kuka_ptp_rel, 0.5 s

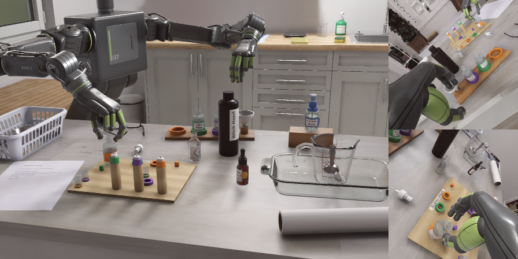R joints 65 85 -64 93 100 -57 -20, 470 -460 97, -1 0 -100, 91 41 0, 33, tips 15 23 124, 24 71 125, 6 71 126, -10 40 66, -21 39 59. L joints 79 29 -63 72 104 -69 -40, 578 58 166, 5 -20 -98, -23 95 -21, 46, tips 15 -16 124, 24 -77 125, 6 -77 125, -10 -41 66, -21 -39 60. Torso joints 420. Base. Camera 1357 -1278 512, -56 76 -32, 81 58 -3

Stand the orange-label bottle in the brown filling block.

R: PTP_REL {A1 -0.50, A2 -0.03, A3 -0.27, A4 0.02, A5 -0.02, A6 0.76, A7 -0.13}
R: GRIP(24.2)
R: SET_thumb({thumb_x -0.2, thumb_y 3.9, thumb_z 1.0})
R: SET_index({index_x 0.0, index_y -4.9, index_z 0.0})
R: SET_middle({middle_x 0.0, middle_y -5.9, middle_z 0.0})
